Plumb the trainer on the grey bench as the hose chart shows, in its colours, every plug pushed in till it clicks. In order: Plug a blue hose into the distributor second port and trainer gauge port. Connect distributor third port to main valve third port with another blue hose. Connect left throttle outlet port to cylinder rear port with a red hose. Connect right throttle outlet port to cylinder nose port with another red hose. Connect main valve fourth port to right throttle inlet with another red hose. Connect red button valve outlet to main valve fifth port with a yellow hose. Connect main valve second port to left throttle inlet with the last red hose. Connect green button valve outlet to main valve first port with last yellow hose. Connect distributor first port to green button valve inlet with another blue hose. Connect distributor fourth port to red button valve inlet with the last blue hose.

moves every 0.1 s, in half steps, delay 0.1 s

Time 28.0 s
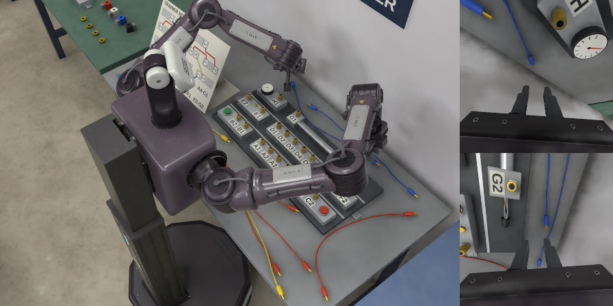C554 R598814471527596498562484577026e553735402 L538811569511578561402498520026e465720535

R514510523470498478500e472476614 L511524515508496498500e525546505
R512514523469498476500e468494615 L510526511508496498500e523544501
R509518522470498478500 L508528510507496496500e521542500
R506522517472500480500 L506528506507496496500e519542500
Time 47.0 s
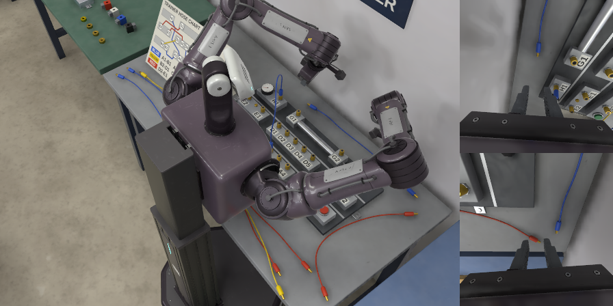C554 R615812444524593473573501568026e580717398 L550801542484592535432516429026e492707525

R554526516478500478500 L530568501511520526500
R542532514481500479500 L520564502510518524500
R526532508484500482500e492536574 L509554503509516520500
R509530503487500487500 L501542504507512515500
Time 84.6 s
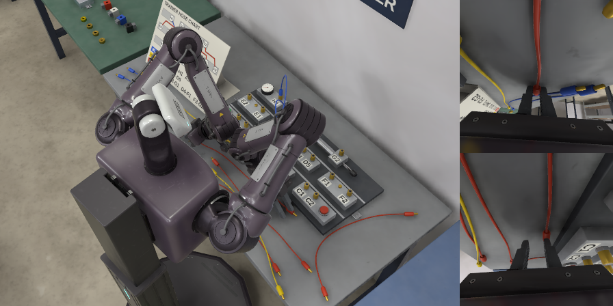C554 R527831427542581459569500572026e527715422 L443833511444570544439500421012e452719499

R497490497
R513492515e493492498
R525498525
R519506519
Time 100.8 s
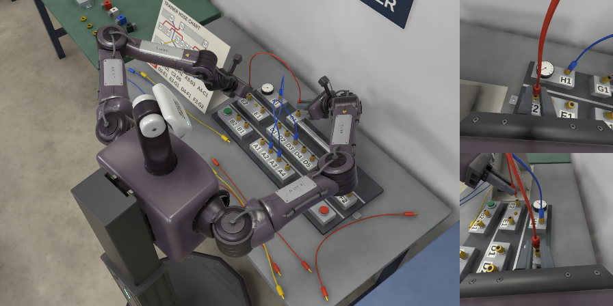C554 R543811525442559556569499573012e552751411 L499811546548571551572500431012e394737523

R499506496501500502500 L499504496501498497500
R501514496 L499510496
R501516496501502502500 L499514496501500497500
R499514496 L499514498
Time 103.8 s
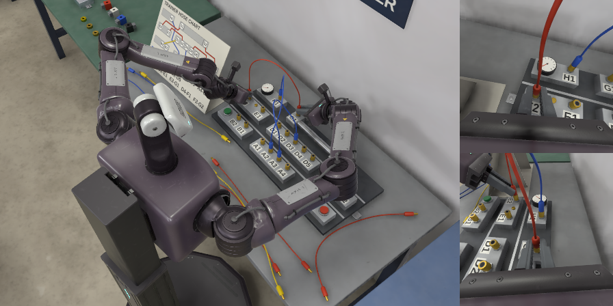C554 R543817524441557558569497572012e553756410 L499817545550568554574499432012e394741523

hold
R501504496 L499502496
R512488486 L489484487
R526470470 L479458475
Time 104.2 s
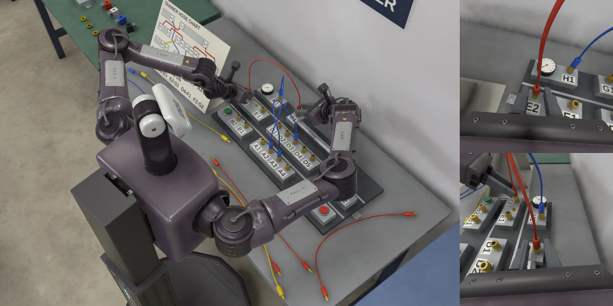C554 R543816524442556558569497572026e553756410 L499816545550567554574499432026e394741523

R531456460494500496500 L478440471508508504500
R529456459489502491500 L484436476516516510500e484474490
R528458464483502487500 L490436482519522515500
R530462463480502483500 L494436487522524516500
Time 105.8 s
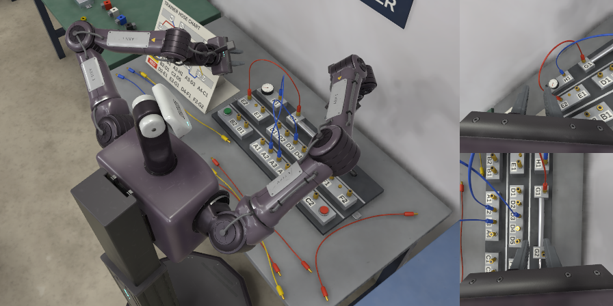C554 R563786488479596520575503567026e544714402 L493763534562557554510563423026e378726514

R496490430478502484500 L495478453524526515500
R494492430478502484500 L498486450524524515500
R494496430480502483500e476470491 L502492453521524514500
R492500435480502483500e476470491 L503494459519522515500
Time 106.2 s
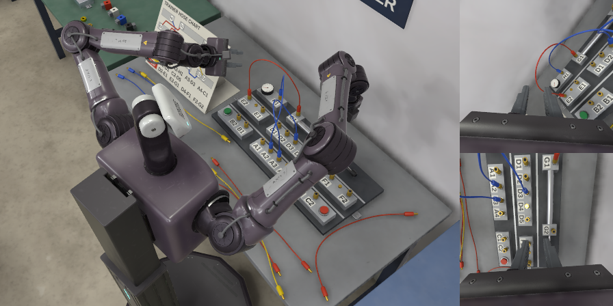C554 R562784473492600504576504565026e540707398 L492758525566555551488575435026e377724513

R490502444483502487500e483480493 L501496464516518512500
R492504454489502491500e491488492 L502498468513516508500
R495504470492500494500e496496495 L502500480508510506500
R498500486e497500505 L501498491
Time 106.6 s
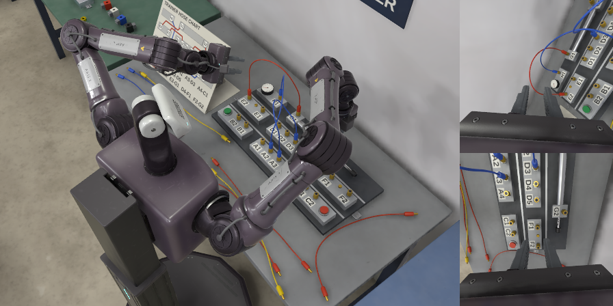C554 R561784461502600492578504563026e536702394 L493757517568555549472581448026e378722512

Re498502507
hold
R497498499
hold
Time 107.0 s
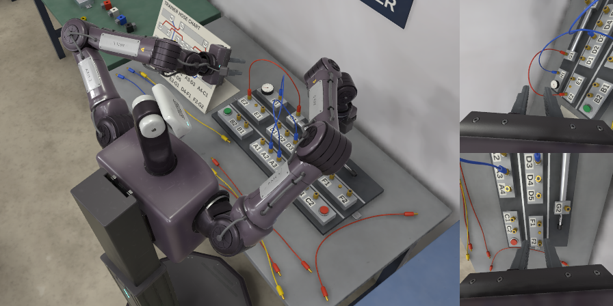C554 R561784460503599490577504563026e536701394 L493757517568555548471581450026e378721512

hold
R497498497 L499496496
hold
hold
hold
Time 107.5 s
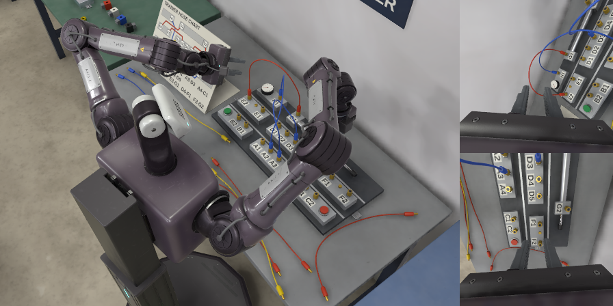C554 R560784460503599490577504563026e536701394 L493757516568555548471581449026e378721512

B499498497
B497492487
B493483471
B488473454
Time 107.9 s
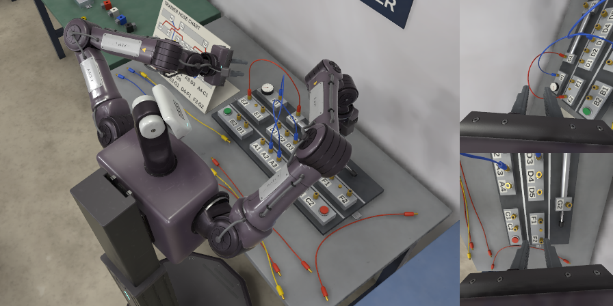C554 R562784455503599490579504561026e536701391 L496757514570555546470581450026e380721511

B484465442
B482461436
B482461435
B484464439
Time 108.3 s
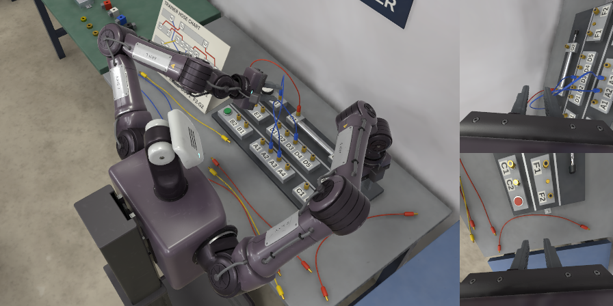C554 R577784414501600490589504546026e539701359 L523757483577555533461581457026e405721504

B486470448
B489477460
B494487476
hold
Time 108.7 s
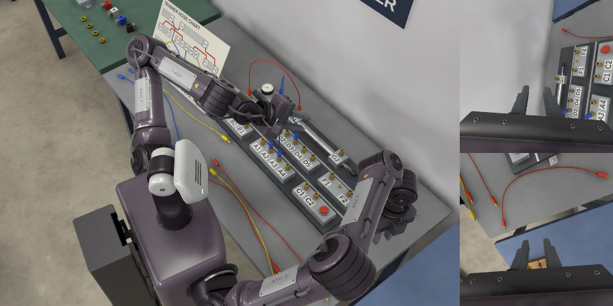C554 R582784380499600490594504533026e536701330 L538757457581555522455581463026e427721493

hold
hold
hold
hold
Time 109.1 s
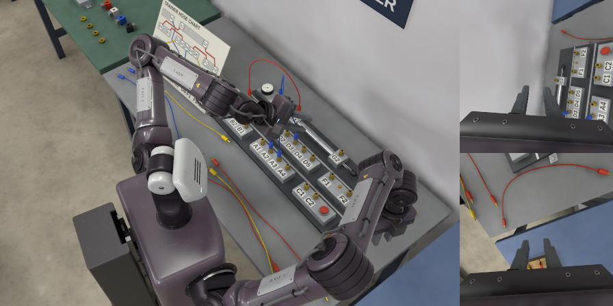C554 R582784382499599490595504532026e536701328 L538757458581555521455581462026e429722493

hold
R499498496
L498500501
hold
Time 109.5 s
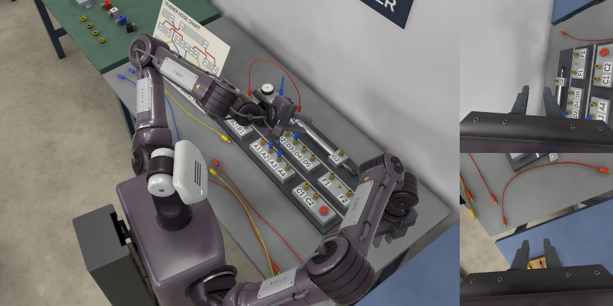C554 R582784380499600490595504532026e536701327 L539757457581555522455581463026e429721493

hold
R486502496497500499500 L511510494509508501500
R475508493495502497500 L526522489516516503500
R472510492491502497500 L539530485520522504500
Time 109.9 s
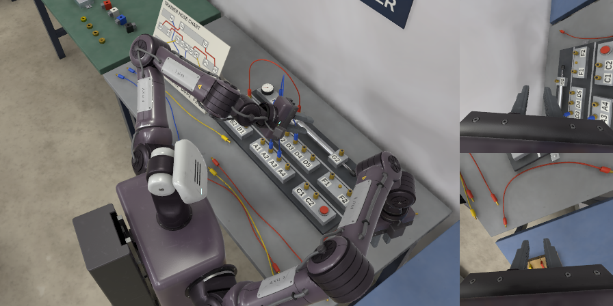C554 R580784380500599489595504532026e536701327 L540759457581555520453582468026e430722493

R474512490488502495500 L547536483525524505500
R471514488488502495500 L551538481527524506500
R468514487488500495500 L554538478525524507500
R468514487488500495500e487490519 L555536476525524507500e555492488
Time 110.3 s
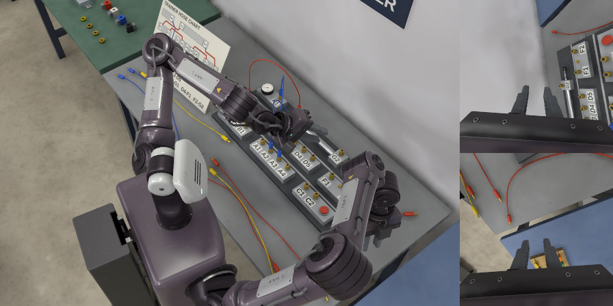C554 R575787379502598481595504530026e535701328 L550766454582555517446584489026e439721492

R468514487488502495500e480484523 L556536478527526506500e554492487
R470516485488502495500e487490523 L556536478527526504500e556496486
R470518486488502495500 L557536475527526504500
R472520486489502497500 L557536475527524506500
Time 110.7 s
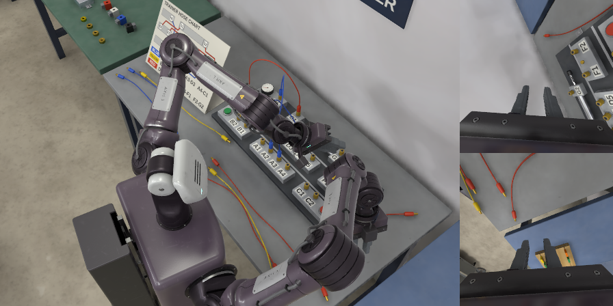C554 R568790376506596472596503529026e532698331 L563774449582556512443580517026e451719490

R474522485489500497500 L559536475525524507500
R476524485488500495500 L560534472525526507500
R476526485488502495500e493502532 L558534473525526507500
R478528484488502495500e487498538 L559534475527524506500
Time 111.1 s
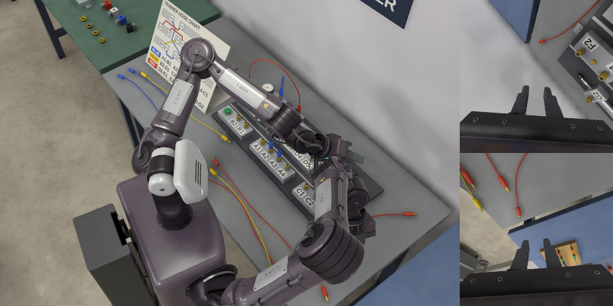C554 R563796373508593463596503528026e532699335 L576783444581558508445572543026e464719485

R481528485488500495500e493504538 L559534475527524504500
R481528487488500495500e503512535 L559536475525526507500
R481530487488502495500e507516534 L560536476525526507500
R481530487488502495500 L560536478527526506500
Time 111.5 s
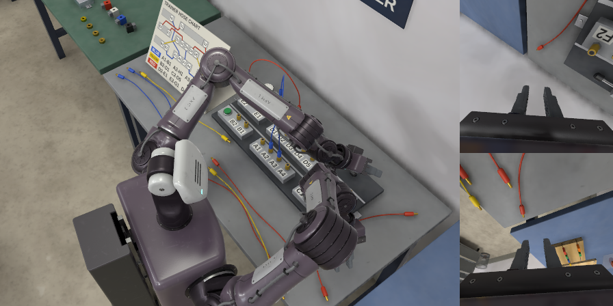C554 R558803370512588454596502527026e530699342 L592792438579561504453556568026e477721477

R479528488489500497500 L558536479527524506500
R480528490489500497500 L556536480527524504500
R480528490488502495500 L555538480525526505500e552536458
R482528491488502495500 L553542483525524507500e548548461
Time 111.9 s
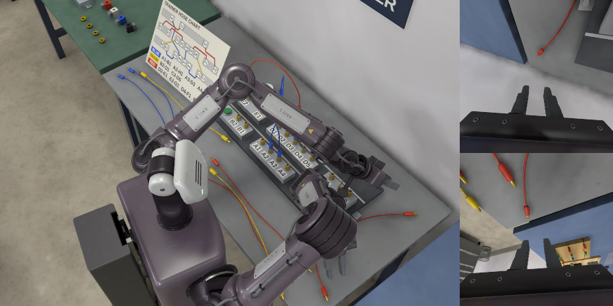C554 R555810368513583446596502526026e531702348 L605801433577564502466538586026e489724467

R482528491488502495500 L552544485527524506500e548554459
R485530492488502495500 L550546486527524506500e545556456
R487530494488500495500 L546546487525524507500e540560455
R490528495488500495500 L538548488525524505500e534558455
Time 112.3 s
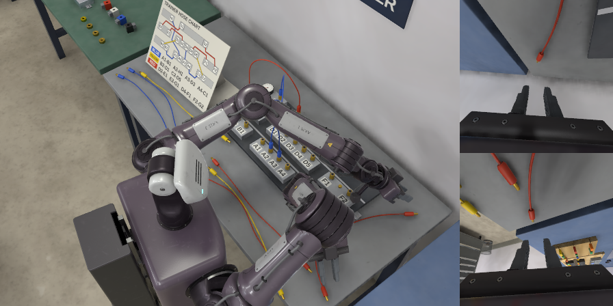C554 R551816366515577438597501525026e532708356 L617811430574568501482519597026e499734458

R492526496489502497500 L529546491523522505500e527558460
R495522497491502497500 L519542494518518505500
R497518499494500496500 L511536496516514503500
R497510499 L504520499
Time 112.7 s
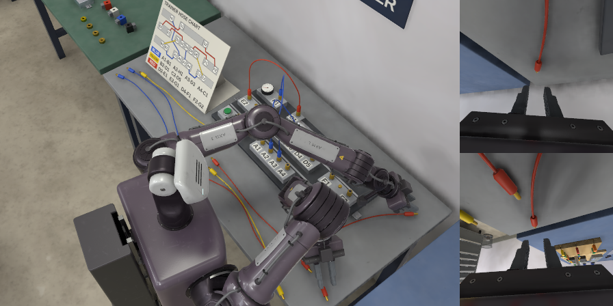C554 R551822366517571432597500524026e532714364 L623821429571571500497503600026e505745449

L497504499502502499500
hold
hold
hold
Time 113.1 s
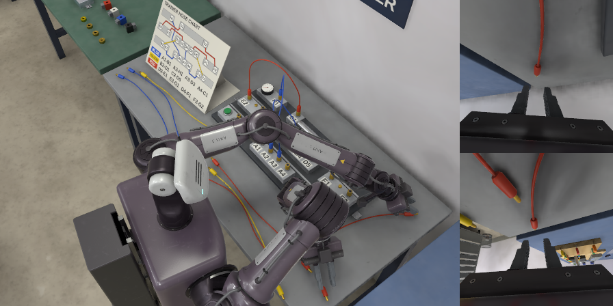C554 R550823366518571432597499524026e532715366 L624823428571571501499500600026e506747448

hold
L498498501
R500500500 L497498503
R500500500498500501500
hold
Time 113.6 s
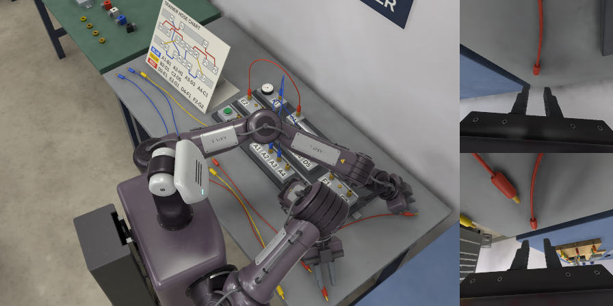C554 R551823366518571432597500524026e532715366 L624823429571571501499500600026e506747448

R497498499
L497498499
R497508497 L497508497
R495524497502500499500 L496524495
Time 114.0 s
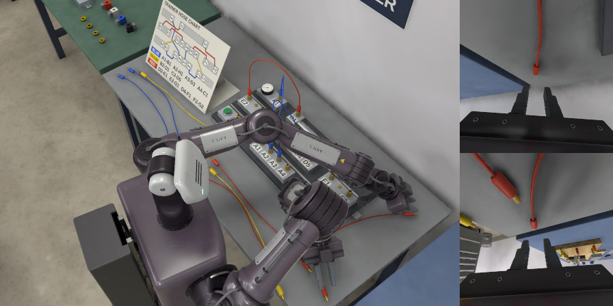C554 R551823366517570431597500524026e532716366 L624823429571571501499500600026e506747448

R495534497 L494534496e506536494
R497534497 L494534496500502500500e504540499
R497530499 L496528499
R497524499 L496522501
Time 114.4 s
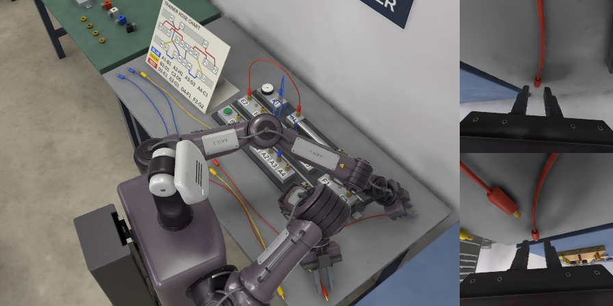C554 R550830365517571432597500524026e534720367 L624830428570571500500500600026e506753448

R497516499 L497516499
hold
hold
L496498499
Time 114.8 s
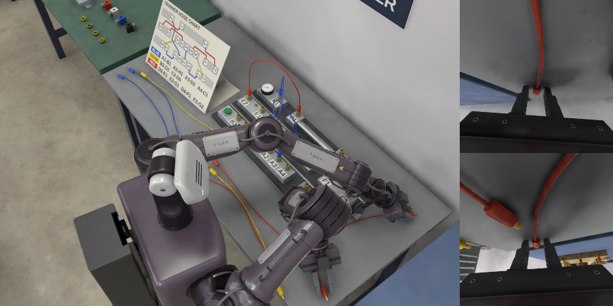C554 R550833365517571432597500524026e535723369 L624833428571571500500500600026e507755447

R497498499500500500474 L496498499500500500474
hold
hold
hold
hold
